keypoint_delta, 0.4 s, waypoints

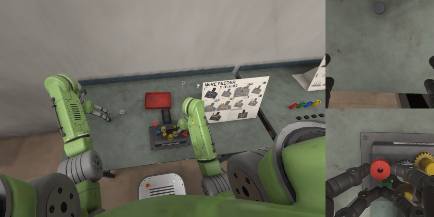R 128 704 286, 0 100 0, -98 0 -18, 21, tips 19 -18 146, 18 20 146, -18 7 146, -18 -4 146. L -368 606 318, 0 100 0, 99 0 14, 126, tips 18 74 147, 18 -74 147, -18 -74 147, -18 74 147. Base. Head -8 58. Camera 827, 0 85 53, 100 0 0

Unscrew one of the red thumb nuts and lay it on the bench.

R499499500484501502516501498t500510496i500483494m500484492r500516491 L500500500 B500500500 E499499
